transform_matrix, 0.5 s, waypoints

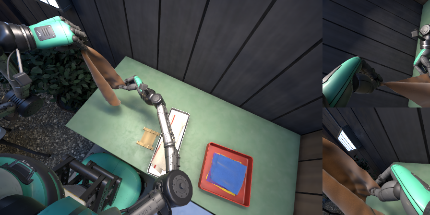R 530 24 951, -36 86 -37, 92 40 3, 0, tips 14 40 125, 20 50 126, 3 48 126, -12 47 122, -27 49 110. L 485 93 1193, 61 8 -79, -60 70 -39, 0, tips 12 -43 124, 23 -47 125, 4 -50 126, -13 -47 122, -28 -48 109. Base. Camera 238 -305 1560, 41 15 -90, 45 -89 5
right matrix: -0.176 0.917 -0.358 0.530 0.327 0.397 0.857 0.024 0.928 0.034 -0.370 0.951; gripper: 0.000; thumb: 0.014 0.040 0.125; index: 0.020 0.050 0.126; middle: 0.003 0.048 0.126; ring: -0.012 0.047 0.122; little: -0.027 0.049 0.110
left matrix: -0.521 -0.601 0.606 0.485 -0.713 0.697 0.080 0.093 -0.470 -0.391 -0.791 1.193; gripper: 0.000; thumb: 0.012 -0.043 0.124; index: 0.023 -0.047 0.125; middle: 0.004 -0.050 0.126; ring: -0.013 -0.047 0.122; little: -0.028 -0.048 0.109
base: 0.000 0.000 0.000

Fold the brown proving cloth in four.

right matrix: -0.339 0.889 -0.308 0.534 0.476 0.445 0.759 -0.019 0.811 0.111 -0.574 0.973; thumb: 0.018 0.064 0.115; index: 0.019 0.037 0.120; middle: 0.005 0.041 0.122
left matrix: -0.561 -0.485 0.671 0.496 -0.573 0.812 0.108 0.118 -0.597 -0.324 -0.734 1.175; gripper: 0.001; thumb: 0.017 -0.065 0.115; index: 0.019 -0.036 0.120; middle: 0.005 -0.041 0.122
